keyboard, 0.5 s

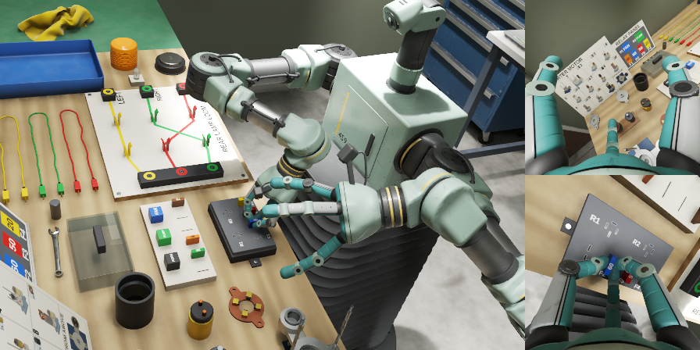R 129 921 912, -34 93 -11, -35 -1 94, 1, tips 0 -14 145, 5 4 145, -4 4 145. L 122 603 598, -94 35 1, -1 -6 100, 142, tips 0 82 147, 71 -41 147, -71 -41 147. Base. Camera 971, 10 65 75, 99 -16 0

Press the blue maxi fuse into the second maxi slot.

R> r11 z6 thumb 0 -39 26 index 42 26 47 middle -41 25 47
